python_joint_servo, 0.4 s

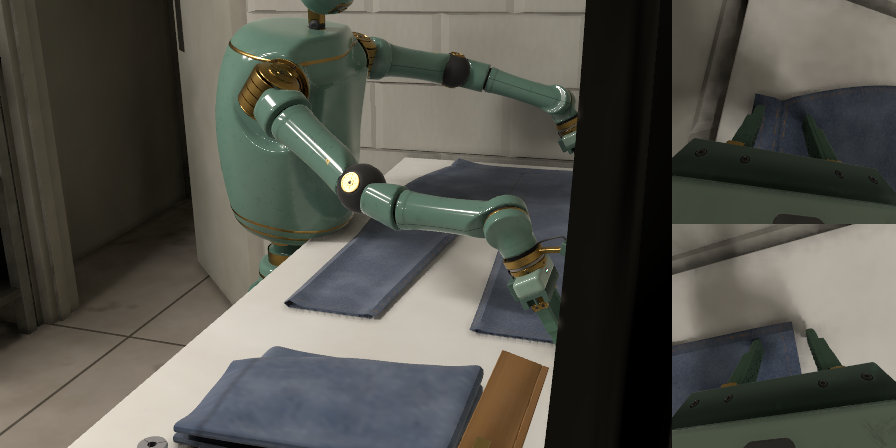R joints 65 27 -18 38 57 -75 8, 707 -447 21, 48 0 -88, 1 -100 0, 60. L joints 79 54 -85 49 107 -52 7, 645 533 22, 47 0 -88, 1 -100 1, 54. Torso joints 281. Base. Camera 872 -1826 700, -36 87 -33, 93 37 -4
right.servo_j([1.127, 0.479, -0.307, 0.672, 1.002, -1.317, 0.135])
right.gripper.move(0.060)
left.servo_j([1.385, 0.948, -1.492, 0.859, 1.859, -0.916, 0.128])
left.gripper.move(0.054)
torso.move(0.281)
base.move(0.000, 0.000, 0.000)

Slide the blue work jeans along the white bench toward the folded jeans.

right.servo_j([1.134, 0.469, -0.312, 0.635, 0.993, -1.285, 0.111])
left.servo_j([1.369, 0.930, -1.483, 0.826, 1.867, -0.905, 0.102])
